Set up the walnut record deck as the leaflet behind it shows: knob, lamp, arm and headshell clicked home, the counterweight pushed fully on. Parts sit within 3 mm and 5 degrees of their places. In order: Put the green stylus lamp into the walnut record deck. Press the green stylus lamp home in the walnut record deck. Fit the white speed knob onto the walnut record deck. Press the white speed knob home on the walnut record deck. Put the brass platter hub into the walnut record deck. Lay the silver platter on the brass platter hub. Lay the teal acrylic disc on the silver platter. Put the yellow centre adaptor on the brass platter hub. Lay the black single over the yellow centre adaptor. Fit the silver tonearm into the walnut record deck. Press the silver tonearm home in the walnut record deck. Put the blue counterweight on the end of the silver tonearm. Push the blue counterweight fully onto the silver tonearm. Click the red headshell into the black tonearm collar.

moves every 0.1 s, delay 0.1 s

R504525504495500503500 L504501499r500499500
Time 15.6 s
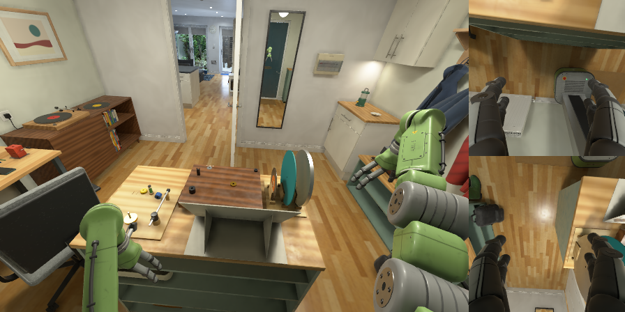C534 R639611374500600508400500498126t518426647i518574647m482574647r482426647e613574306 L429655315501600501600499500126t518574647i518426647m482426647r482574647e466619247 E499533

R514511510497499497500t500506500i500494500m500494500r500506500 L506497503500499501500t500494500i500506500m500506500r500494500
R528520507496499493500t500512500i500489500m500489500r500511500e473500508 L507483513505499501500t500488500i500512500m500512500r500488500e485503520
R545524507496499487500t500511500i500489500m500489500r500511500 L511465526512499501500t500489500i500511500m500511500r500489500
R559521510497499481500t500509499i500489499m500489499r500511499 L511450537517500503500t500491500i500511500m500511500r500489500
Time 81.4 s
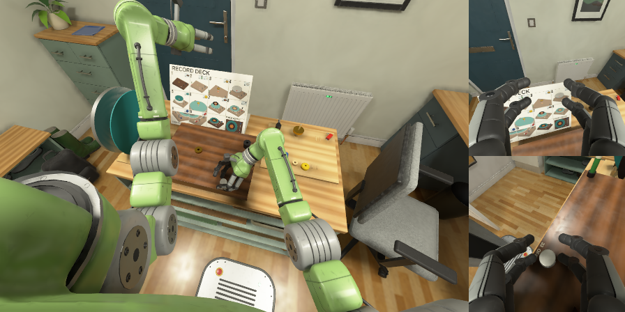C554 R489652331433572480472501596038t518473647i518527647m482526647r482473647e545611267 L473566416542545579588500453052t518534646i518466647m482465647r482535647e452593314 E515554

R502487499
R502492499
R501497499
hold
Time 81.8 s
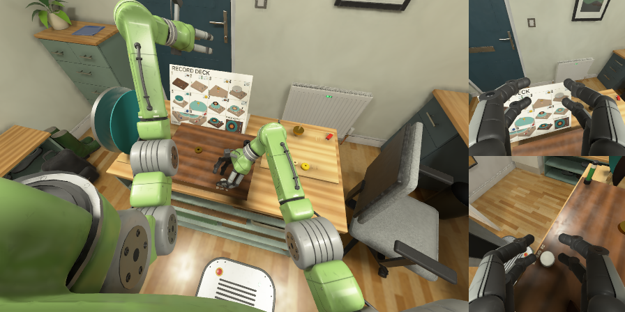C554 R489649331433572480472501596038t518473647i518527647m482527647r482473647e545609268 L473566416542545579588500453052t518534646i518466647m482465647r482535647e452593314 E515554

Rt500503500i500497500m500497500r500503500
Rt500505500i500495500m500495500r500505500
Rt500505500i500495500
Rt500505500i500495500m500495500r500505500
Rt500505500i500495500m500495500r500505500
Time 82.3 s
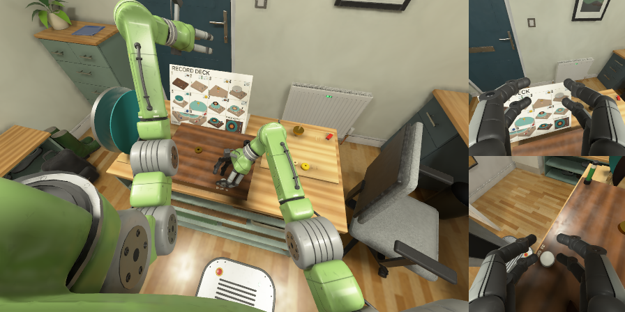C554 R489649331433572480472501596028t518478647i518522647m482522646r482478647e545609268 L473566416542545579588500453052t518534646i518466647m482465647r482535647e452593314 E515554

Rt500505500i500495500m500495500r500505500
Rt500505500i500495500m500495500r500505500
Rt500505500i500495500m500495500r500505500
Rt500505500i500495500m500495500r500505500
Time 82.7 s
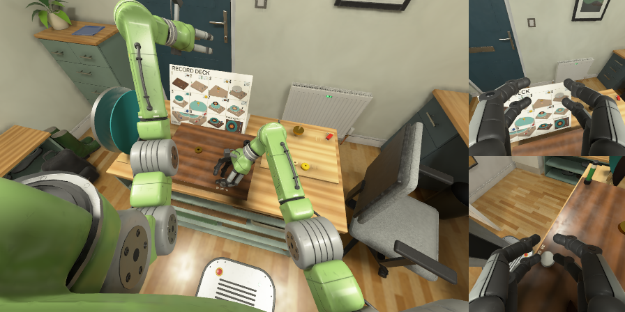C554 R489649331433572480472501596017t518484647i518517647m482517647r482483647e545609268 L473566416542545579588500453052t518534646i518466647m482465647r482535647e452593314 E515554

Rt500505500i500495500m500495500r500505500
Rt500505500i500495500m500495500r500505500
Rt500505500i500495500m500495500r500505500
Rt500505500i500495500m500495500r500505500
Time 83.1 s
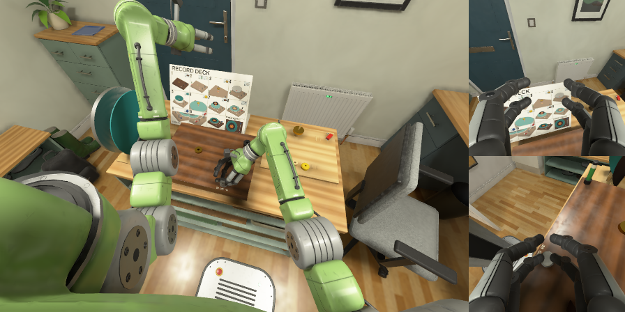C554 R489649331433572480472501596005t518490647i518511647m482511647r482489647e545609268 L473566416542545579588500453052t518534646i518466647m482465647r482535647e452593314 E515554

Rt500505500i500494500m500495500r500505500
Rt500501500i500498500m500499500r500501500
R501503499t500513494i500481490m500481491r500519491
R501507499t500520489i500470482m500471483r500529483
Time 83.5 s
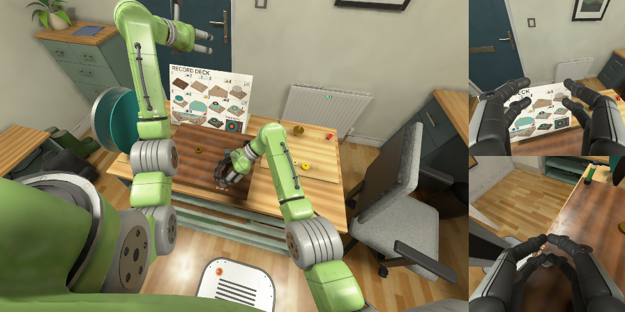C554 R489649331433572480472501596000t518494647i518507647m482507647r482493647e545610268 L473566416542545579588500453052t518534646i518466647m482465647r482535647e452593314 E515554

R501510499t500525485i500465476m500466477r500534477
R501511498t500517490i500474485m500476485r500525485
R501517497t500510494i500484491m500486492r500515492
R501521497t500502498i500494497m500496498r500504498
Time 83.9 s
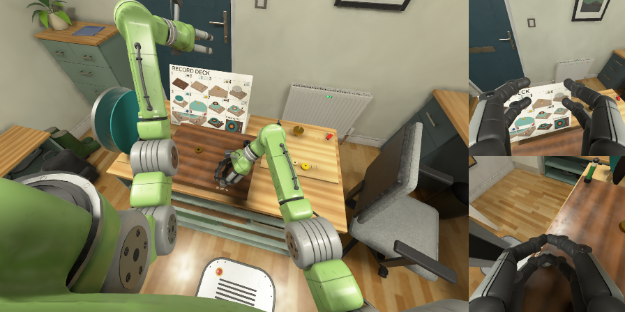C554 R489651333433571481473500596000t518496646i518506646m482505645r482495645e545611269 L473565416542545579588500453052t518534646i518466647m482465647r482535647e452593315 E515554

R501521498t500500499i500497499m500499500r500501500
Ri500498498m500500501
Rm500501501r500501501
hold
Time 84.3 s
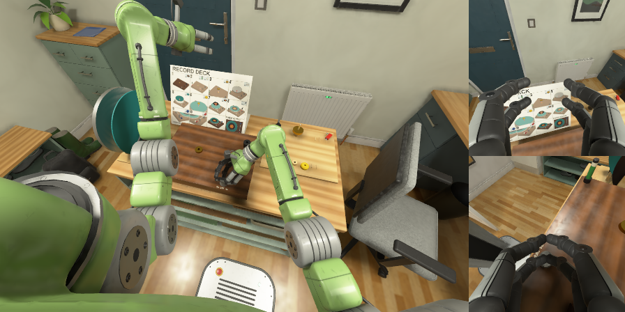C554 R489652334433572482473499596000t518493646i518506646m482504644r482493644e545611271 L473565417542545579588500453052t518534646i518466647m482465647r482535647e452593316 E515554

Ri500497499m500502501r500501501
Rr500501501
Rt500502499m500503502r500500502
Rm500503502
R503517497r500499502
R503507497m500504502
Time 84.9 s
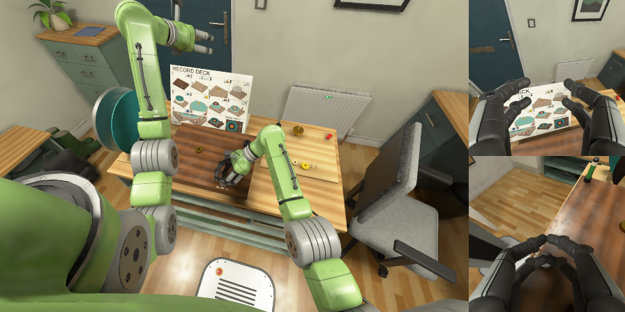C554 R489652334433572481473499596000t518494646i518507646m482504642r482493642e545611270 L473565417542545579588500453052t518534646i518466647m482465647r482535647e452593316 E515554

R503494498498500499500m500504502r500498502
R506480501499502500500t500492501i500506501m500513504r500488504
R510467506500506501500t500475502i500524502m500527504r500473504
R522464513501513500500t500465501i500535501m500536502r500465502
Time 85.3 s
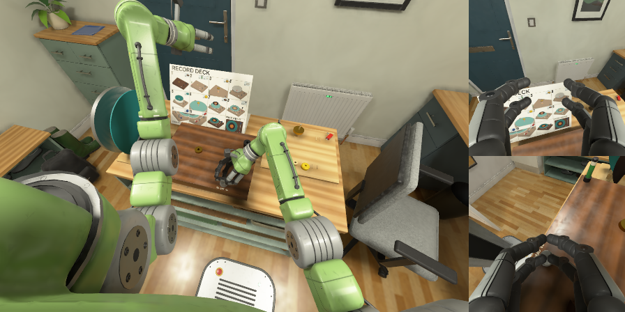C554 R490646332433572482475501597004t518490646i518509646m482513646r482487646e546607267 L473566416542546579588500453052t518534646i518466647m482465647r482535647e452593313 E515554

R533468522501520500500t500472499i500530500r500472500e513493498
R542480531500525500500m500516499e515500500 Le500500500
R547493536500527500500i500507499m500505499r500495499
R548500538501528500500t500499500
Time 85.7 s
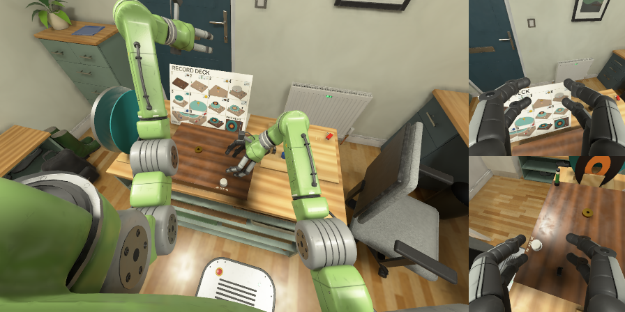C554 R505635345431572503506501600069t518457646i518542647m482544647r482456647e552606267 L473564416542545579588500453052t518534646i518466647m482465647r482535647e452592314 E515554

R547504538501529500500m500499500r500501500
R547506536501530500500t500501500
R547506536501531500500t500501500m500499500r500501500
R546507536501532500500i500499500m500499500
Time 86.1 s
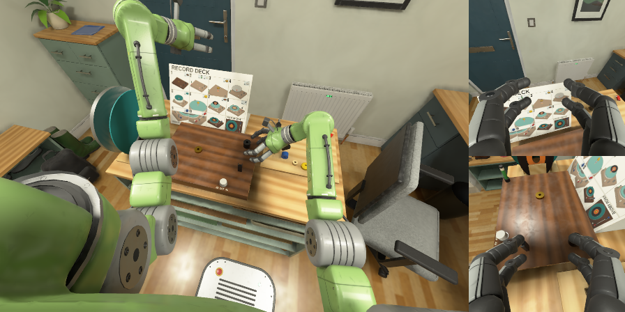C554 R525637362438572532547501588070t518457646i518543647m482544647r482456647e557608266 L473565416542545579588500453052t518534646i518466647m482465647r482535647e452592313 E515554

R546508537501532499500r500501500
R546509537501532499500m500498500r500501500
R545510537501533499500m500499500
R545510538501533499500m500499500r500501500
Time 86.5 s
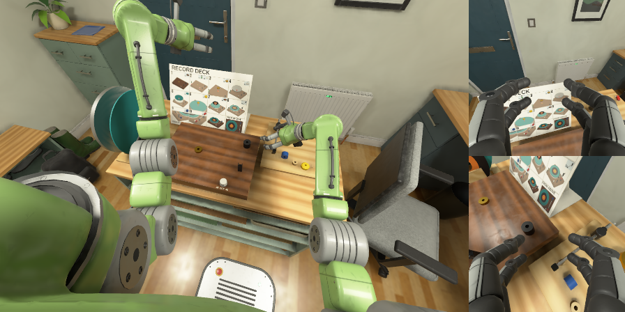C554 R546640379459572556582501558069t518458646i518542647m482543647r482457647e559610269 L473565416542545579588500453052t518534646i518466647m482465647r482535647e452592314 E515554

R545510538501532499500
R545510538501531499500
R544510538501531499500
R543510537502530499500
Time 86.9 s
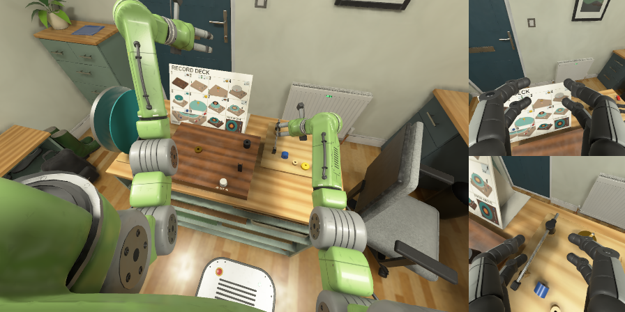C554 R566645396489572569599501515069t518458646i518542647m482542647r482458647e561607279 L473565416542545579588500453052t518534646i518466647m482465647r482535647e452592313 E515554

R541509536502527499500
R533507529501522499500
R524504520501516499500
R512503510500508499500
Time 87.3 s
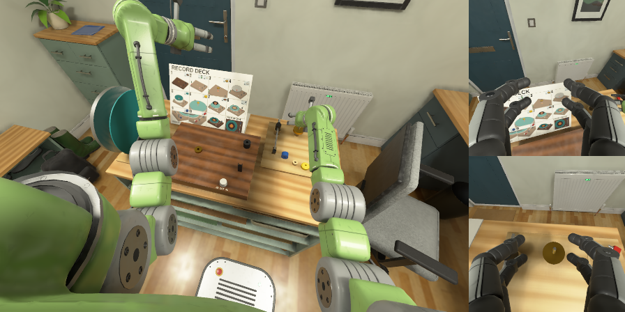C554 R583648410514571569598501479069t518458646i518542647m482542647r482458647e562601291 L473565416541545579589500453052t518534646i518466647m482465647r482535647e452592313 E515554

R503500502500503499500
hold
hold
hold
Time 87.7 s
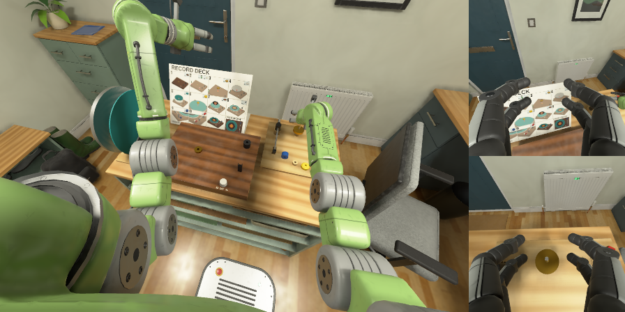C554 R585649412518571568597500475069t518458646i518542647m482542647r482458647e562600292 L473565416542545579588500453052t518534646i518466647m482465647r482535647e452592313 E515554

hold
hold
hold
R501511498
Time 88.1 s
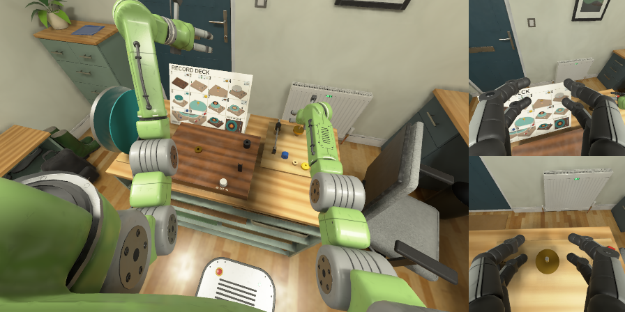C554 R585649412518571568597500475069t518458646i518542647m482542647r482458647e562600292 L473565416542545579588500453052t518534646i518466647m482465647r482535647e452592313 E515554

R500522498501499499500
R500523498
R500518498
R501516498
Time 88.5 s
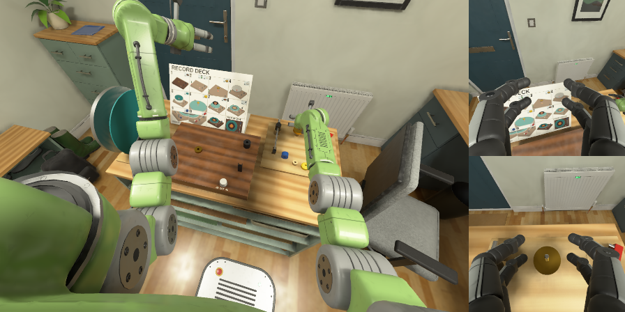C554 R585657412518571569597500475069t518458646i518542647m482542647r482458647e562603293 L473565416542545579588500453052t518534646i518466647m482465647r482535647e452592313 E515554

R500514498
R500507498
R500502498
hold
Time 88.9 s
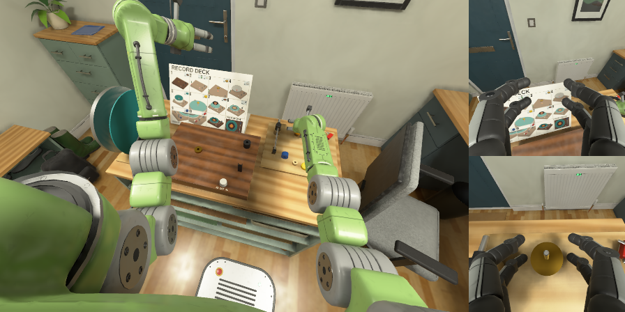C554 R585662412518570569597500475069t518458646i518542647m482542647r482458647e562604293 L473565416542545579588500453052t518534646i518466647m482465647r482535647e452592313 E515554

hold
Rt500503500i500497500m500497500r500503500
Rt500509500i500492500m500492500r500508500
Rt500512500i500488500m500488500r500512500
Rt500512500i500488500m500488500r500512500
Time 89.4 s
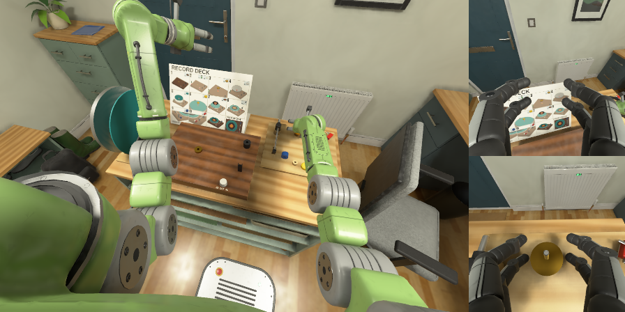C554 R585662412518570569597500475054t518465646i518536647m482536647r482464647e562604293 L473565416542545579588500453052t518534646i518466647m482465647r482535647e452592313 E515554

Rt500502499i500496499m500496499r500504499
Rt500506498i500488497m500487497r500513497
Rt500513496i500478493m500475493r500525493
Rt500520494i500472490m500467489r500533489
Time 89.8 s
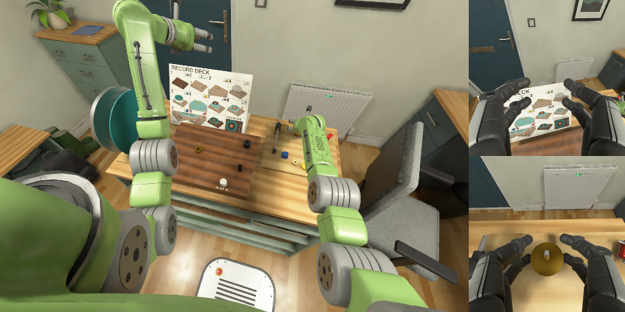C554 R585662412518570569597500475030t518475644i518521644m482532646r482468646e562604293 L473565416542545579588500453052t518534646i518466647m482465647r482535647e452592313 E515554

Rm500468489
Rt500507498i500491497r500532489
Rt500486506i500521508m500493500r500507500
Ri500523509m500492500r500508500
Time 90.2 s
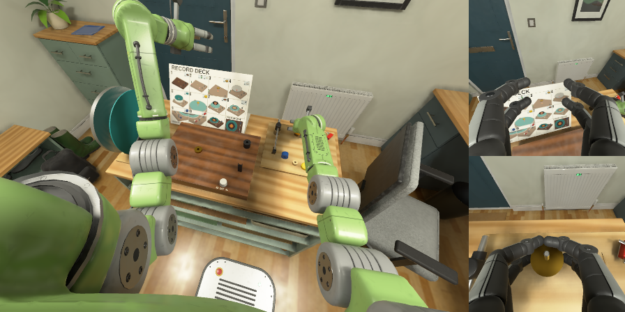C554 R585662412518570569597500475005t518486642i518507640m482532646r482468646e562604293 L473565416542545579588500453052t518534646i518466647m482465647r482535647e452592313 E515554

Rm500491500r500510500
Rm500489499r500512499
Rm500488499r500513499
R500497498m500486498r500514498
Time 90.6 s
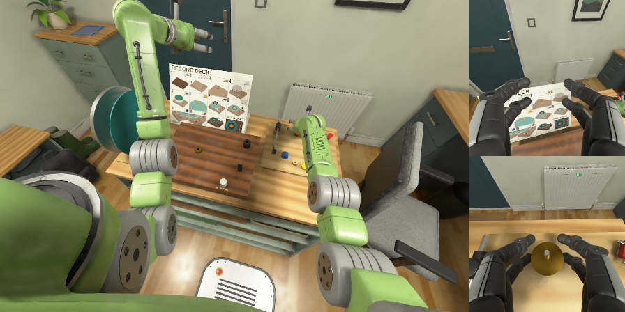C554 R585662412518570569597500475035t518474646i518525646m482533648r482468648e562604293 L473565416542545579588500453052t518534646i518466647m482465647r482535647e452592313 E515554

R500486498m500485497r500515497
R503474497m500484497r500516497
R514470490m500483496r500517496
R528478480m500482496r500519496
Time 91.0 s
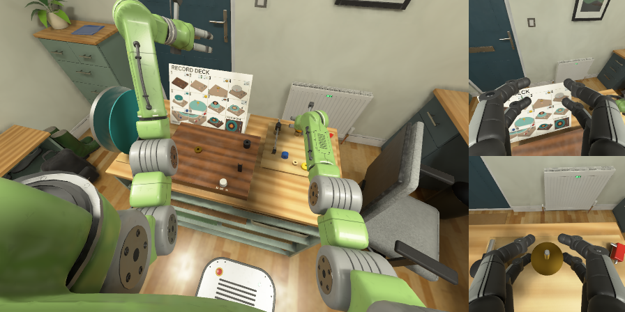C554 R587654410518570569597500475036t518474646i518526646m482532648r482467648e563603290 L473565416542545579588500453052t518534646i518466647m482465647r482535647e452592313 E515554

R542490470m500481495r500520495
R551499465500501500500m500480494r500521494
R555503463m500479494r500522494
R554503463m500478494r500523493
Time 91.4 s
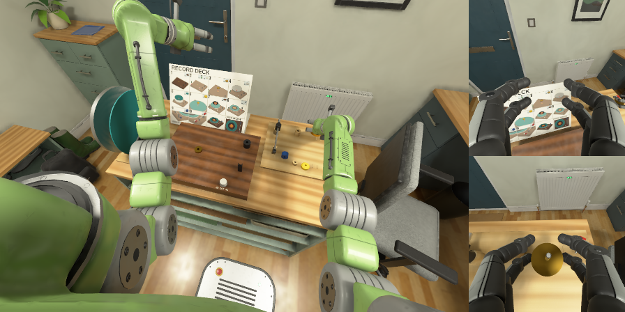C554 R607652397518570569597500475036t518474646i518526646m482532648r482468648e570607280 L473565416542545579588500453052t518534646i518466647m482465647r482535647e451592313 E515554

R553504462m500477493r500524493
R553504462m500476493r500525492
R553503463m500475492r500526492
R550503465m500474492r500527491
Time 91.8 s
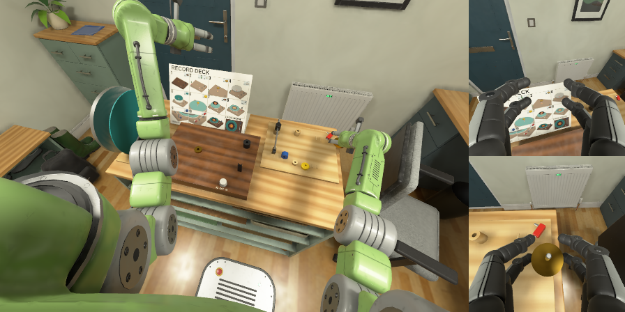C554 R630655381518570569597500475036t518474646i518526646m482532648r482468648e579610272 L473565416542545579588500453052t518534646i518466647m482465647r482535647e451592313 E515554

R541503471m500473491r500527491
R530502479m500472491r500528490
R516500488m500471490r500529490
R504499495499501500500m500470490r500530490
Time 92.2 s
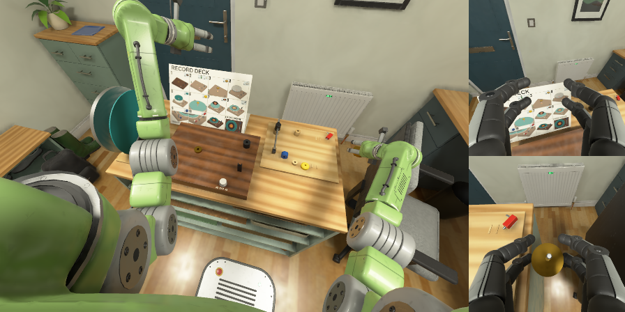C554 R643656372518570569597500475036t518474646i518526646m482532647r482469647e584611268 L473565416541545579588500453052t518534646i518466647m482465647r482535647e451592313 E515554

Rm500469489r500531489
R498497500m500468489
Rm500467488r500532488
R499494499m500466488r500533488e500499501 L500495498e501495501
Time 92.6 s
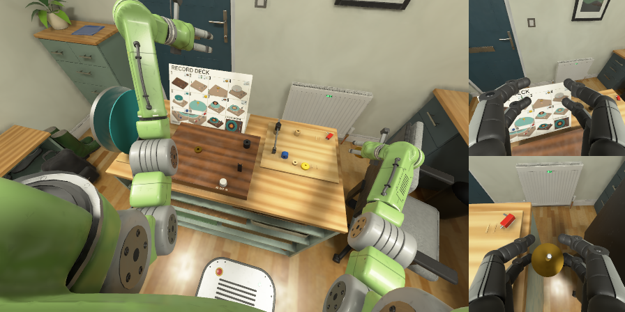C554 R644656372518571568597500474036t518474646i518526646m482532647r482469647e584610269 L473565416542545579588500453052t518534646i518466647m482465647r482535647e451592313 E515554

R500487499m500465487r500534487e500494501 L500487498e501489502
R500482499r500535487e500489501 L499482498e501485503
R499483498m500464486e500487501 L499485498e501487502
R499487498m500463485r500536486e500488501 L499489498e501489501
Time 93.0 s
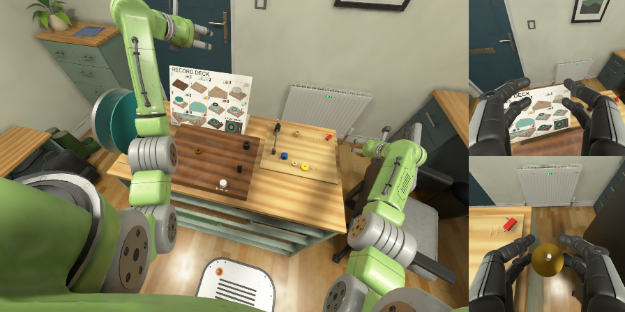C554 R644654372519571568597500474036t518474646i518526646m482532647r482469647e584610268 L473563416541545579588500453052t518534646i518466647m482465647r482535647e451590314 E515554

R499488499m500462485r500537485e501488501 L499489499e501489501
R499487499m500461484r500538485e500488501 L499488499e501488501
R499486499r500539484e500488501 L499487499e501488501
R500487499m500460484e501488501 L499488498e501489501
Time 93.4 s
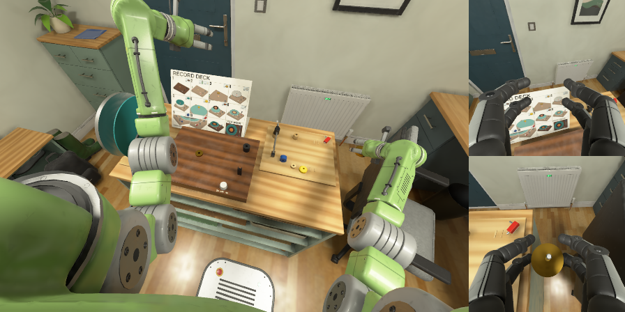C554 R643654372519571568597500474036t518474646i518526646m482532647r482469647e584611268 L473563416541545579588500453052t518534646i518466647m482465647r482535647e451590314 E515554

R500488499m500459483r500540483e501488501 L499489498e501490501
R499489498e500489501 L499490498e501490501
R499488498r500541483e500489501 L499489499e501489501
R499488499e500489501 L499489499e501489501
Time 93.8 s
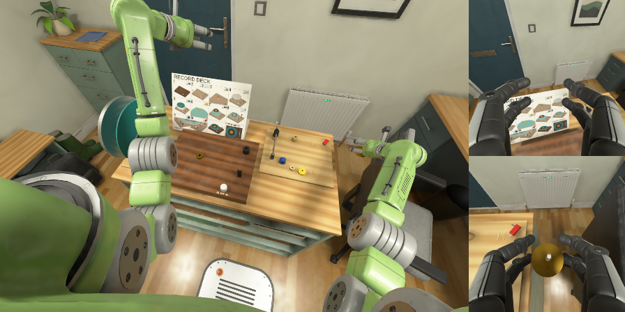C554 R644654372519571568597500474036t518474646i518526646m482531647r482469647e584610268 L473563416541545579588500453052t518534646i518466647m482465647r482535647e451590314 E515554

R499487499e501488501 L499488498e501489502
R499488499e500489501 L500489498e501490501
R499488499e501489501 L499489498e501490501
R500489499e501489501 L499489498e501490501
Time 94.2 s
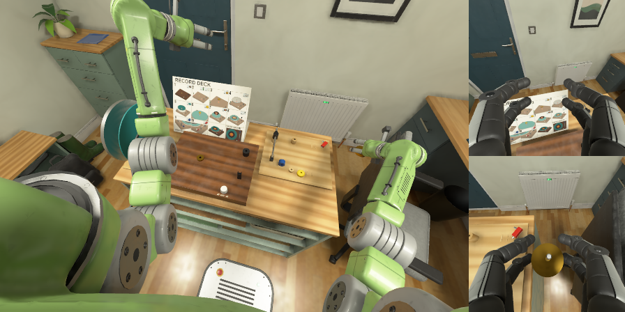C554 R643654372519571568597500474036t518474646i518526646m482532647r482469647e584610268 L473563416541545579588500453052t518534646i518466647m482465647r482535647e451590314 E515554

R500489498e501489501 L499489498e501490501
R499489498e500489501 L500490499e501490501
R499488499e500489501 L499490499e501490501
R499489499e500490501 L499490498e501490501
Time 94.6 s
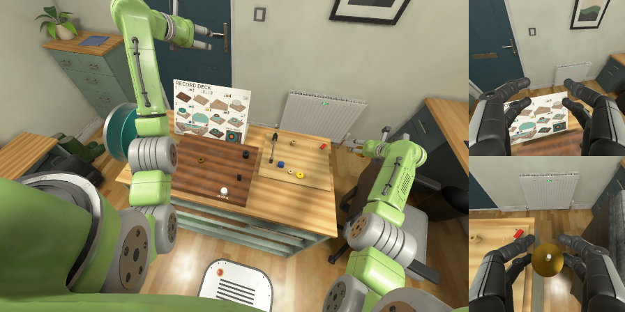C554 R644654372519571568597500474036t518474646i518526646m482532647r482469647e584610268 L473563416541545579588500453052t518534646i518466647m482465647r482535647e451590314 E515554

Re500491501 Le501494500
Re500494501 Le501497500
hold
hold
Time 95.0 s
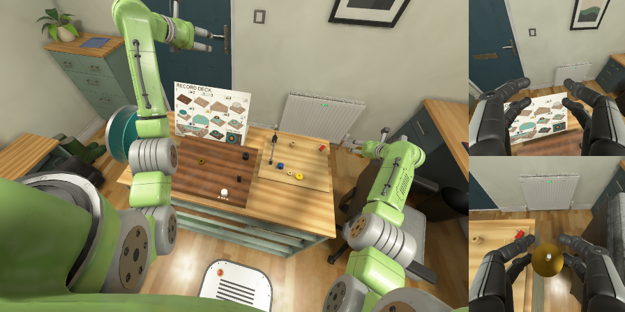C554 R643655372519571568597500474036t518474646i518526646m482532647r482469647e584611268 L473564416541545579588500453052t518534646i518466647m482465647r482535647e451591313 E515554

hold
hold
B500501500
B499503500
B499504500
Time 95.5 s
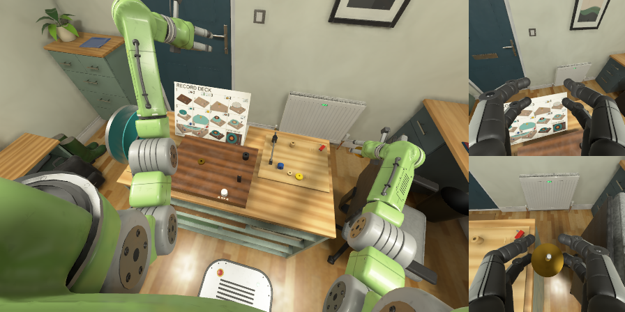C554 R643655372518571568597500474036t518474646i518526646m482532647r482469647e583611268 L473564416541545579588500453052t518534646i518466647m482465647r482535647e451591313 E515554

B499505500
B498507500
B498508500
B498509500
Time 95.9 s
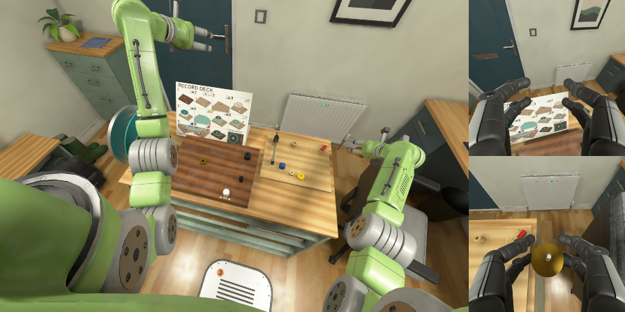C554 R643655372519571568597500474036t518474646i518526646m482532647r482469647e583611268 L473564416541545579588500453052t518534646i518466647m482465647r482535647e451591313 E515554

B498510501
B497510501
B497510500
B498510500
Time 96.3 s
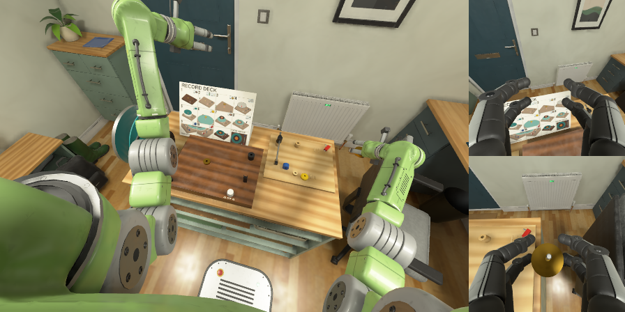C554 R644655372519571568597500474036t518474646i518526646m482532647r482469647e584610268 L473564416542545579588500453052t518534646i518466647m482465647r482535647e451591313 E515554

B498509500
R500498499 B498508500
B498508500
B499507500
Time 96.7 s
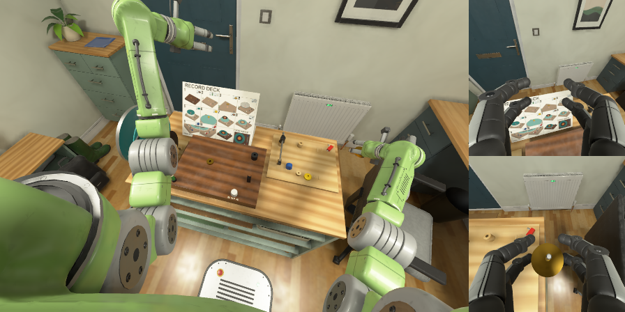C554 R644655372519571568597500474036t518474646i518526646m482532647r482469647e584610269 L473564416542545579588500453052t518534646i518466647m482465647r482535647e451591313 E515554

B499505500
B499504500
hold
hold
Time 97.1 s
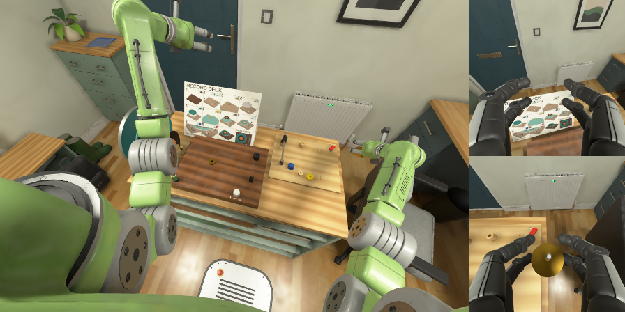C554 R644655372519571568597500474036t518474646i518526646m482532647r482469647e584610268 L473564416542545579588500453052t518534646i518466647m482465647r482535647e452591313 E515554

B500501500
B499502500
B499504500
B499505500
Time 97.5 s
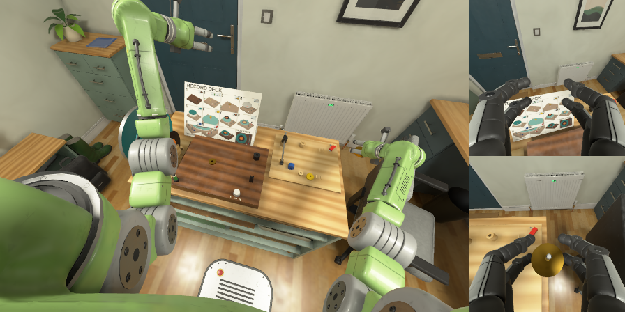C554 R643655372518571568597500474036t518474646i518526646m482532647r482469647e583610268 L473564416541545579588500453052t518534646i518466647m482465647r482535647e451591313 E515554

B498507500
B498508500
B498508500
B498509501
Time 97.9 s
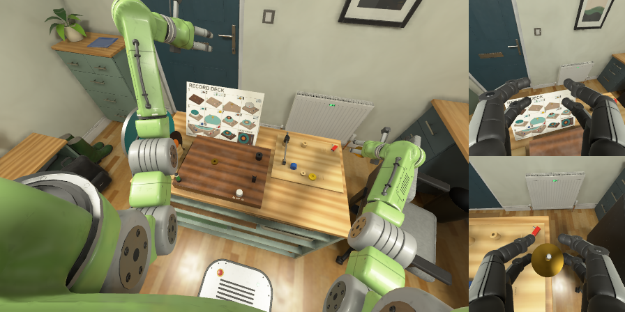C554 R644655372519571568597500474036t518474646i518526646m482532647r482469647e584610269 L473564416542545579588500453052t518534646i518466647m482465647r482535647e451591313 E515554

B498510501
B498510500
B497510500
B497510500
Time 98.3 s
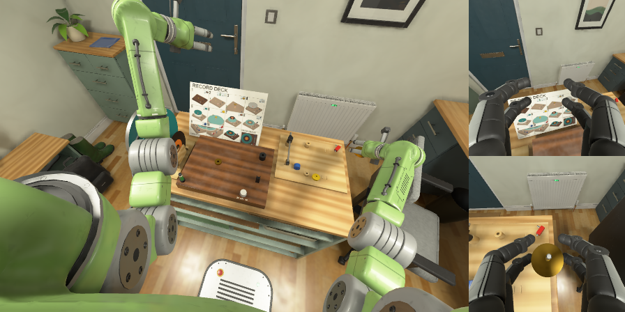C554 R644655372518571568597500474036t518474646i518526646m482532647r482469647e584610268 L473564416541545579588500453052t518534646i518466647m482465647r482535647e451591313 E515554

B498510500
B498509500
B498509500
B498508500
